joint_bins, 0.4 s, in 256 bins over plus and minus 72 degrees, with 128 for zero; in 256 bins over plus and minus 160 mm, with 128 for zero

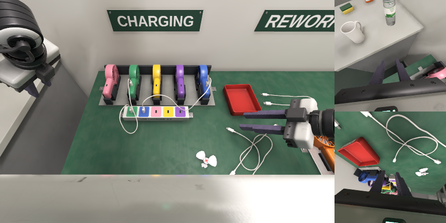R joints 66 98 -94 128 -73 27 -54, 372 -273 93, 41 56 -72, -87 48 -11, 38. L joints 98 61 -98 121 -115 109 126, 435 393 195, 20 54 -82, 94 -34 0, 38. Torso joints 376. Base. Head 0 58. Camera 139 0 530, 53 0 -85, 0 -100 0

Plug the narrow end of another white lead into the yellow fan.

124 125 121 121 143 122 118 75 128 128 128 128 128 128 128 75 128 128 128 128 128 128
